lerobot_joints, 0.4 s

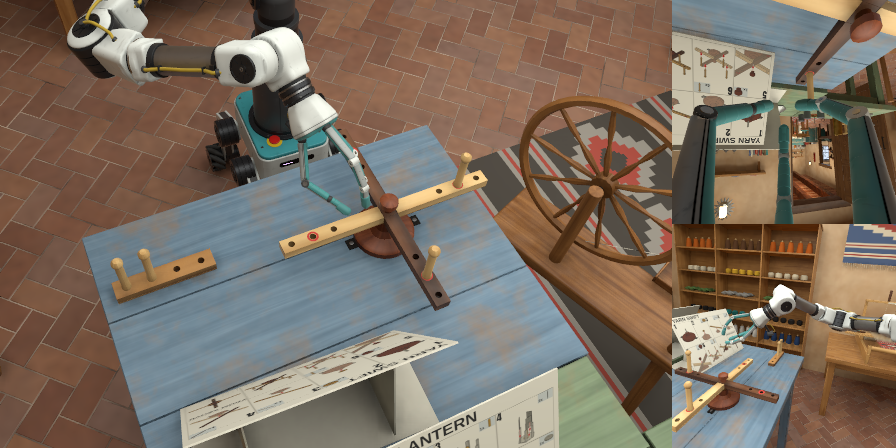R joints 80 45 -60 94 -124 63 149, 774 -124 228, 75 24 -61, 2 92 40, 34, tips 0 -23 200, 20 12 200, -20 11 200. Torso joints 273. Base. Camera 1384 -469 1187, -50 25 -83, 38 92 5
{"j1.pos": 80.0, "j2.pos": 44.7, "j3.pos": -59.8, "j4.pos": 94.3, "j5.pos": -124.2, "j6.pos": 62.7, "j7.pos": 148.6, "grip.pos": 19, "thumb_x.pos": 0.0, "thumb_y.pos": -22.9, "thumb_z.pos": 199.5, "index_x.pos": 20.2, "index_y.pos": 11.8, "index_z.pos": 199.8, "middle_x.pos": -20.1, "middle_y.pos": 11.5, "middle_z.pos": 199.7, "t1.pos": 272.8, "forward.pos": 0.0, "left.pos": 0.0, "turn_left.pos": 0.0}

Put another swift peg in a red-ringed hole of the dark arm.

{"j1.pos": 76.3, "j2.pos": 59.6, "j3.pos": -57.1, "j4.pos": 103.3, "j5.pos": -119.2, "j6.pos": 61.7, "j7.pos": 148.7, "grip.pos": 19, "thumb_x.pos": 0.0, "thumb_y.pos": -22.6, "thumb_z.pos": 199.3, "index_x.pos": 20.3, "index_y.pos": 11.8, "index_z.pos": 199.9, "middle_x.pos": -20.2, "middle_y.pos": 11.0, "middle_z.pos": 199.6, "t1.pos": 273.8, "forward.pos": 0.0, "left.pos": 0.1, "turn_left.pos": 0.0}
